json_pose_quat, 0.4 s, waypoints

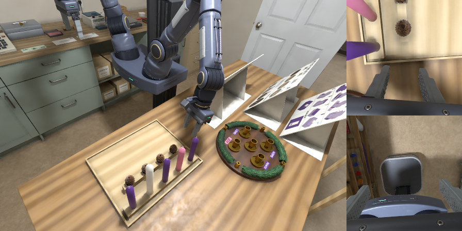R 372 -58 336, 0 0 -100, 0 -100 0, 110. L 258 568 125, 20 -3 -98, -21 -98 -1, 45. Base. Camera 667 812 643, -55 -46 -69, -70 71 9
{"right": {"position": [0.372, -0.058, 0.336], "rotation": [0.001, 1.000, 0.000, -0.001], "gripper": 0.110}, "left": {"position": [0.258, 0.568, 0.125], "rotation": [0.007, 0.989, -0.105, 0.100], "gripper": 0.045}, "base": [0.000, 0.000, 0.000]}

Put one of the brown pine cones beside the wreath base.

{"right": {"position": [0.373, -0.058, 0.336], "rotation": [0.000, 1.000, 0.000, -0.001]}, "left": {"position": [0.330, 0.559, 0.112], "rotation": [-0.015, 0.986, 0.091, 0.138]}}
